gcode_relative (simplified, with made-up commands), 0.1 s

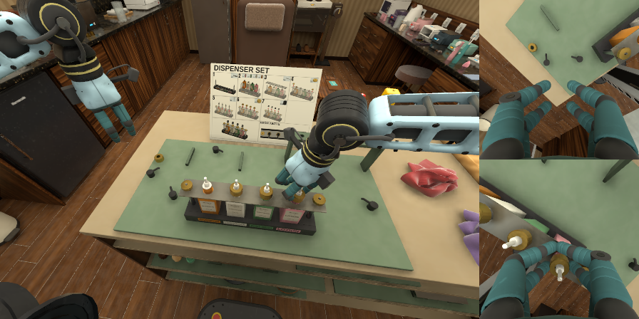R 398 -88 166, 12 9 -99, 56 -83 0, 0, tips 18 -9 126, 19 3 124, -19 21 131, -19 -21 130. L 445 347 259, 0 1 -100, -65 -76 0, 23, tips 19 19 131, 19 -20 131, -19 -20 131, -19 20 131. Base. Camera 131 11 547, 66 9 -74, 13 -99 0

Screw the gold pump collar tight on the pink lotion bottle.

T1 G91 G1 X0.6 Y-3.6 Z0.2 A-0.2 B-0.2 C-11.0 S0.5
